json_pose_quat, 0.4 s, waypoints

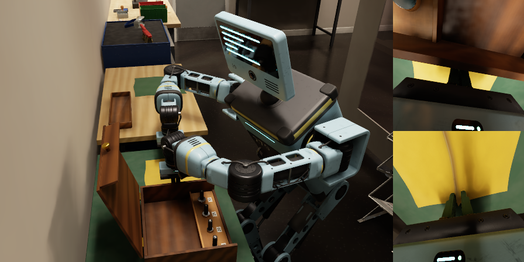R 408 -277 14, 0 1 -100, 93 -36 0, 14. L 486 -80 14, -1 -1 -100, 93 -36 0, 3. Base. Camera 932 839 871, -43 -74 -51, -86 50 0
{"right": {"position": [0.408, -0.277, 0.014], "rotation": [0.002, -0.825, -0.566, -0.001], "gripper": 0.014}, "left": {"position": [0.486, -0.080, 0.014], "rotation": [0.001, 0.825, 0.565, -0.004], "gripper": 0.003}, "base": [0.000, 0.000, 0.000]}

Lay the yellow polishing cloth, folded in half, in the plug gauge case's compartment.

{"right": {"position": [0.407, -0.277, 0.016], "rotation": [0.004, -0.824, -0.567, 0.004], "gripper": 0.004}, "left": {"position": [0.487, -0.079, 0.015], "rotation": [0.000, 0.826, 0.564, -0.004], "gripper": 0.006}}
